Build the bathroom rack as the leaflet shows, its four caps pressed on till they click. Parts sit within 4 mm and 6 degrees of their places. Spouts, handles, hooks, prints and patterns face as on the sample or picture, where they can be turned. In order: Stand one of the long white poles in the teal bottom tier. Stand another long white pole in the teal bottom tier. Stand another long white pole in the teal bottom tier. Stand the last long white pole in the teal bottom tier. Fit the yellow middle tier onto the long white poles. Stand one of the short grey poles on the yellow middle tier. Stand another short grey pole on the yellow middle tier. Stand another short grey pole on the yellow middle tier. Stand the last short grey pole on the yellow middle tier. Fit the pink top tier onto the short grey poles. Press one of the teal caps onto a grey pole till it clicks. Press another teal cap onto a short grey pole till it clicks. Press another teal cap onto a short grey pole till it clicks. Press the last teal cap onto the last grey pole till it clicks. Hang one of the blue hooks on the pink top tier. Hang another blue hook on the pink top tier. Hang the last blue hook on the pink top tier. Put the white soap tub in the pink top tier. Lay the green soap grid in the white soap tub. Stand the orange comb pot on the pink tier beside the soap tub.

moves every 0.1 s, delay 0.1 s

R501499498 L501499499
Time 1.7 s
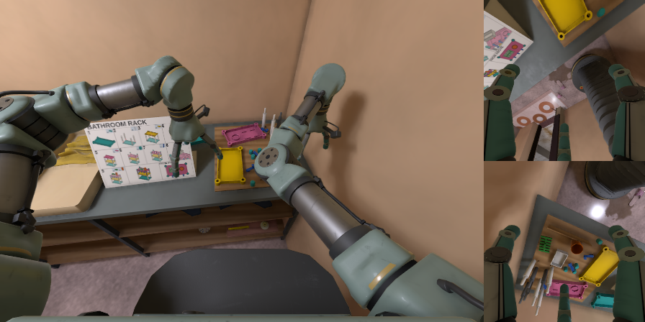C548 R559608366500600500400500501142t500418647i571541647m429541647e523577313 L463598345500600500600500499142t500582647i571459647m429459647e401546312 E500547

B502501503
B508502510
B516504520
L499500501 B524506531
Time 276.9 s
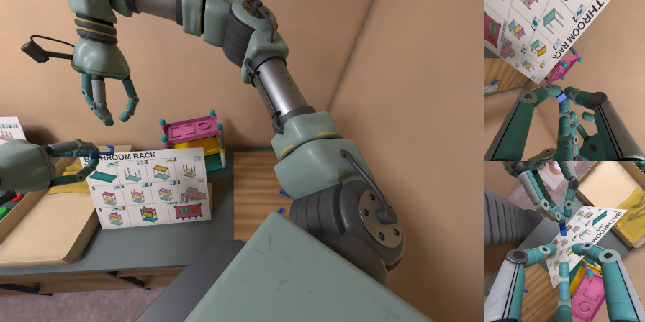C546 R424553338478594474471519594030t500477647i520511646m480511647e505516351 L411569321521553582407486533007t500508647i512493647m489494646e376573216 E451546

R501499499
hold
hold
hold
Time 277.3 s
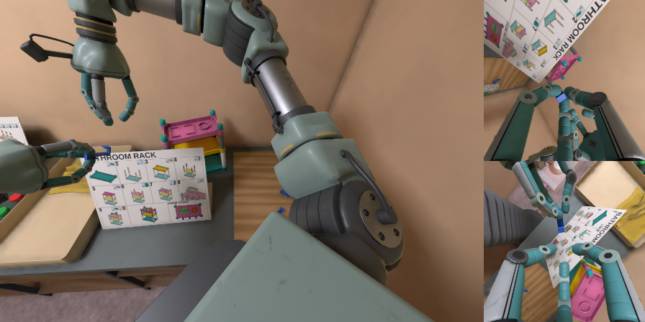C546 R424553338478594474471519594030t500477647i520511646m480511647e505516351 L410568320521553582407486533007t500508647i512493647m489494646e375572215 E451546

hold
B500501495
B499502487
B499505476
B498507466
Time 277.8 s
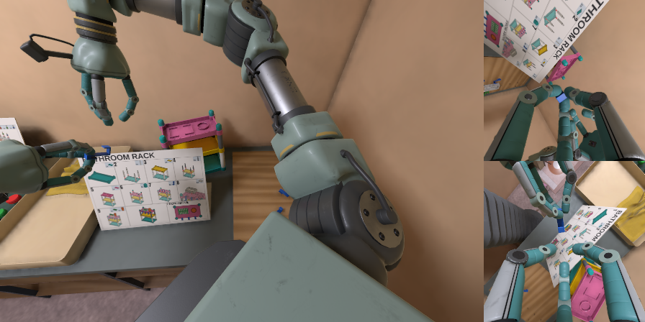C546 R424553338478594474471519594030t500477647i520511646m480511647e506516351 L410568320521553582407486533007t500508647i512493647m489494646e376572215 E451546

B498508456
B497509447
B497511440
B497513433
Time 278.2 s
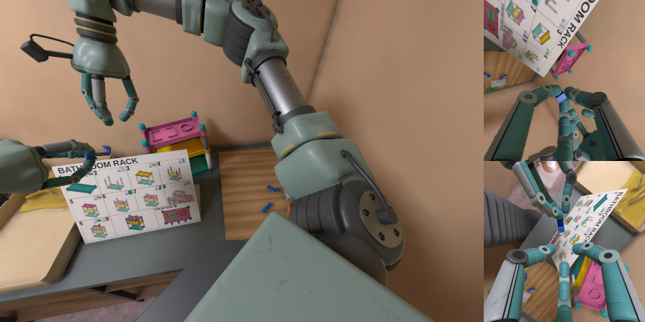C546 R424553338478594474471519594030t500477647i520511646m480511647e506516351 L410568320521553582407486533007t500508647i512493647m489494646e376572215 E451546

B497514427
R500499498 B497515421
B497516418
B497517416
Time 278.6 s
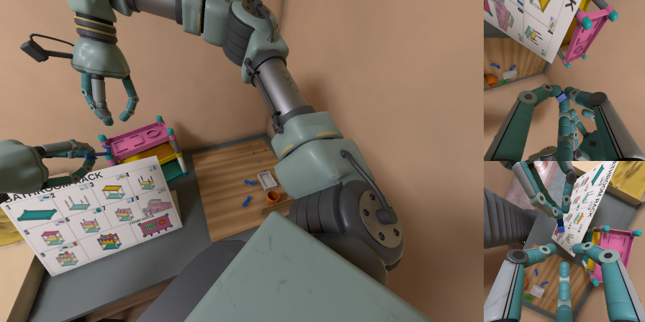C546 R424553338478594474471519594030t500477647i520511646m480511647e505516351 L410568320521553582407486533007t500508647i512493647m489494646e375572215 E451546

B496517414
B496516414
B497516415
B497515418
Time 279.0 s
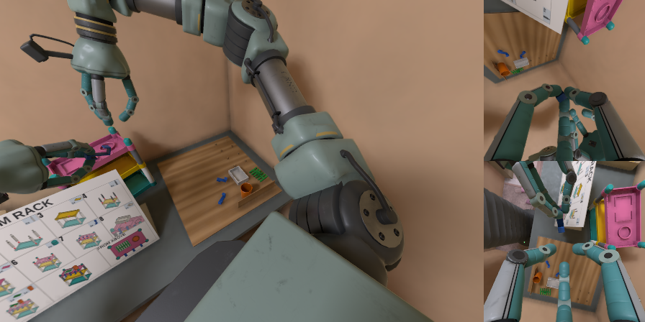C546 R424553338478594474471519594030t500477647i520511646m480511647e506516351 L410568320521553582407486533007t500508647i512493647m489494646e376572215 E451546

B497515422
B497514427
B497513433
B497511440
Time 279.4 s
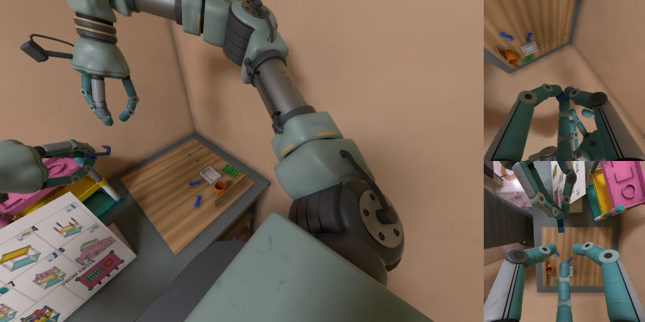C546 R424553338478594474471519594030t500477647i520511646m480511647e505516351 L410568320521553582407486533007t500508647i512493647m489494646e375572215 E451546

B497510448
B498508457
B499506467
B499504477
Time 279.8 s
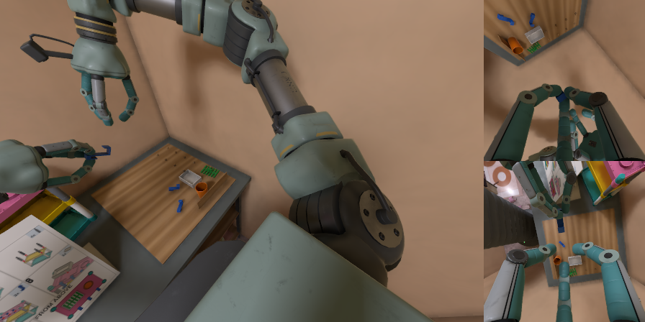C546 R424553338478594474471519594030t500477647i520511646m480511647e505516351 L410568320521553582407486533007t500508647i512493647m489494646e375572215 E451546

B499503486
hold
hold
hold
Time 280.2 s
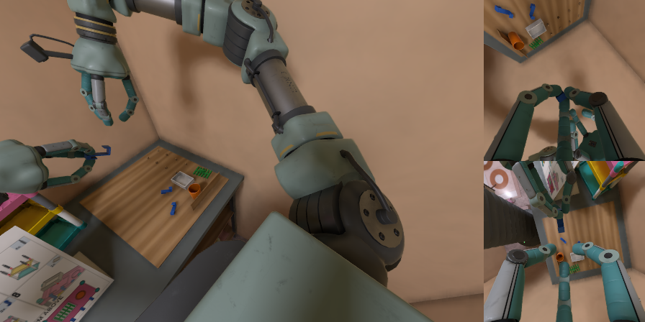C546 R424553338478594474471519594030t500477647i520511646m480511647e505516351 L410568320521553582407486533007t500508647i512493647m489494646e375572215 E451546

Lt500499499i490502496m508501497
hold
hold
Li491503496 E506500
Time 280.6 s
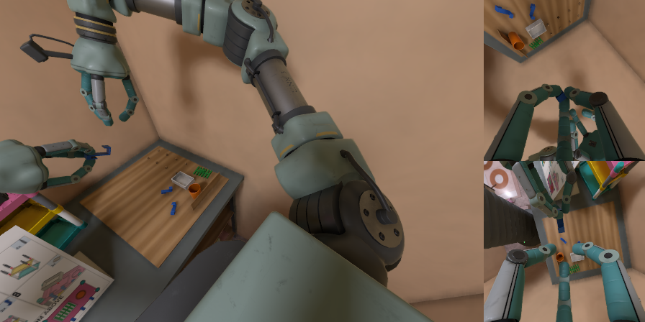C546 R424553338478594474471519594030t500477647i520511646m480511647e505516351 L410568320521553582407486533008t500509646i512493647m489494647e375572215 E451546

E527499
E559497
E594495
E621494
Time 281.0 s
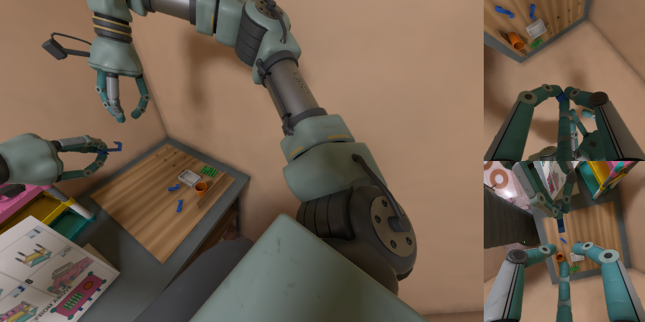C546 R434553344476594476479519596030t500477647i520511646m480511647e516516350 L418568327528553580410486541008t500509646i512493647m489494647e375572225 E455545

Lm508502496 E636493
E634493
E616494
E584496
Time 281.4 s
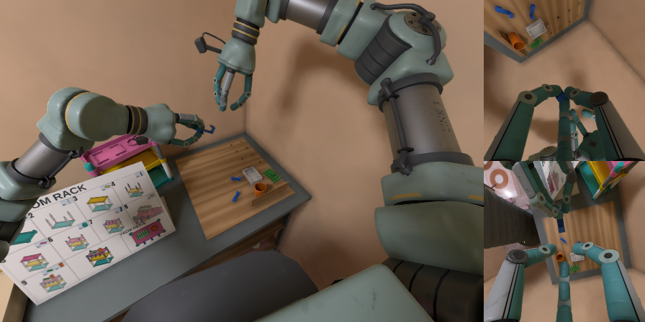C544 R499554361468594491529519594030t500477647i520511646m480511647e574517326 L478569354564553556442486580007t500509646i512493647m489494646e389572287 E485544

hold
Lm508501497
hold
hold
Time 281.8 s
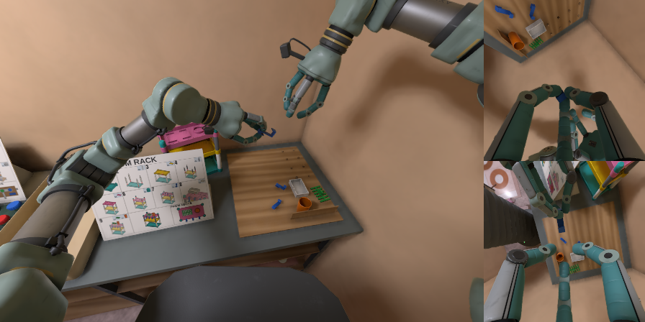C544 R537554356466594501554519582030t500477647i520511646m480511647e598517301 L514569355577553536466486593007t500509646i512493647m489494646e411573315 E501543

hold
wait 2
R500495499500501500500t500497500i502502500m497502500 L497494499501501501500
R500493500500503499500 L494490501502503502500
R502498504499505499500 L484489505504507505500
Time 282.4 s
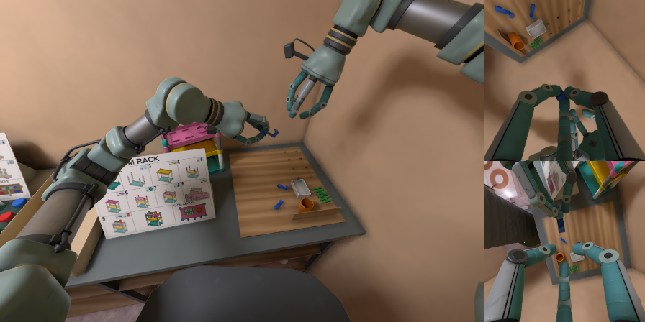C544 R538554355466594501555519581031t500476647i521512646m480512647e598517300 L515569355577553535467486593008t500509646i512493647m489494646e411572316 E502543

R503510508498507498500 L475492509505510508500
R506527513498511497500i501500500 L464496513507513510500i491504495
R507540516497515496500 L458500516508514511500
R508551517497519495500 L455503518509516512500
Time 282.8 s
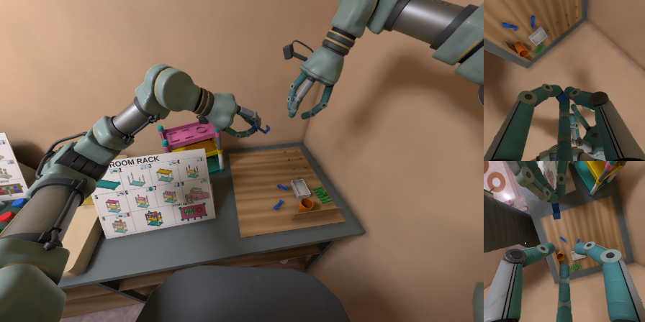C544 R539556358468595502562519576036t500474647i522513647m477513647e597518301 L507566358576557530479478595007t500509646i512493647m489494646e406567315 E502543

R508557517496521495500 L455504518510516513500i491503496m508501496
R508561514496522495500 L455505517510517513500
R507563509496523495500 L455507517510516513500
R506564503496523495500 L455508517510517513500
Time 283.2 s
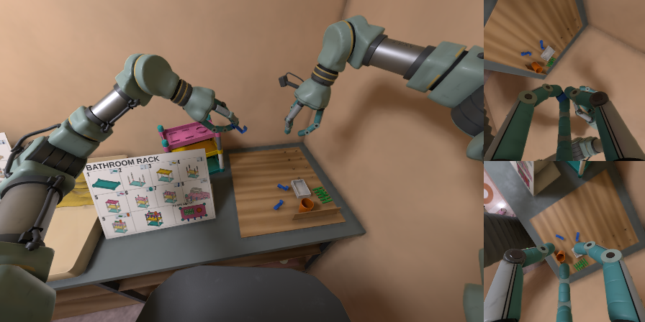C544 R542576365475597504579518558036t500474647i523513647m477513647e598527305 L491568364572565523502466594007t500509646i512493647m489494646e399561312 E502543

R505564498496522495500 L455508517510516513500
R503564493496522495500 L456509517509517514500
R502563488496522494500 L456509517509516514500
R500562483496523494500 L457511517510517514500
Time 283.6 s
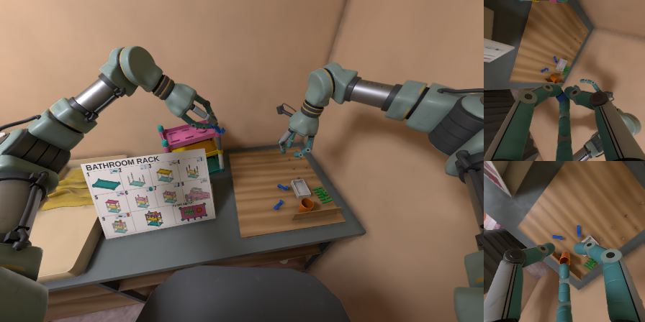C544 R544600365482598504593515533036t500474647i523513647m477513647e599539307 L475572371565574517526457587007t500509646i512493647m489494646e396555310 E502543

R499561479496523495500 L457512516510516513500
R498561477496523495500 L457514516510516513500
R499561478496522495500 L458515516510516513500
R499559481496521495500 L459518515510517513500
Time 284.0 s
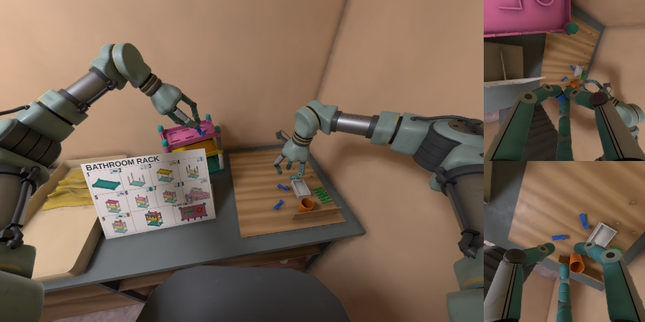C544 R544622359490599503599509505036t500474647i523513647m477513647e600551308 L459577378556582514549454574007t500509646i512493647m489494646e395550309 E502543

R499557486496520495500 L461521515510517513500
R499549490497518496500 L466525513509516513500
R499541494498514496500 L472527511509514512500
R500530497499509498500 L481528506507512511500
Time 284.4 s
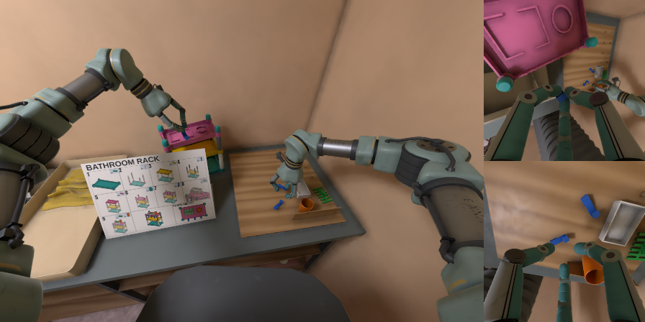C544 R544643354497600499598503480036t500474647i523513647m477513647e597563309 L445585384546588513570455556007t500509646i512493647m489494646e396547310 E502543

R501521498 L489526503506510509500
R501511498 L496521500
L500517499
R501500499 L501510498
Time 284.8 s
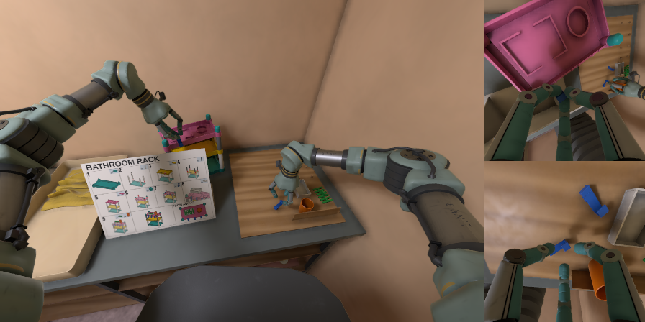C544 R544652353499600499596501472036t500474647i523513647m477513647e594568309 L439594386537592515581460543007t500509646i512493647m489494646e396550310 E502543

L501505498501500500500
R500499499
hold
hold
